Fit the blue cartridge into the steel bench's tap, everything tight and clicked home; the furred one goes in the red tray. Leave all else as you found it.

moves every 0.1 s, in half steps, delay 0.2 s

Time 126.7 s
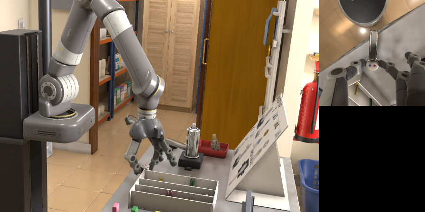C516 R496641563500600500576500565033t500471675i530597675m500528678r470604672e442506611

R502392501i500498501r500498501
R507392505501498503500
R515394512501494503500
R537412528500484500500
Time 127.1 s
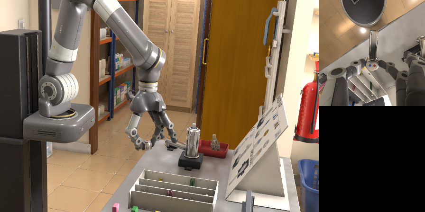C516 R496618563501600500576500565033t500471675i530595676m500528678r470602673e430501617

R560438547500476500500r500498501
R578466562501468503500
R586488567501466503500
R588498568500464500500
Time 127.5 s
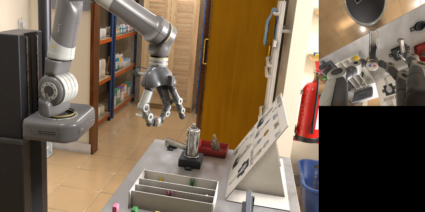C516 R503601569501600500568500573033t500471675i530594677m500528678r470601674e425500621

R586500569500464500500
R584500568500464500500
R583502566501466498500
R568510554501472498500
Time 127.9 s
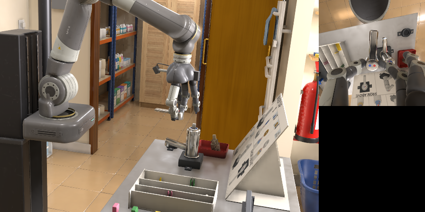C516 R522600584499600500546501589033t500471675i530594677m500528678r470600675e435502620

R550518539501480498500
R529526521501488498500
R512528509
R501516503
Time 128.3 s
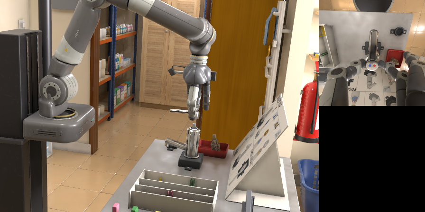C516 R538603597500600500525501597033t500471675i530594677m500528678r470600675e445506621

hold
hold
hold
R501506498
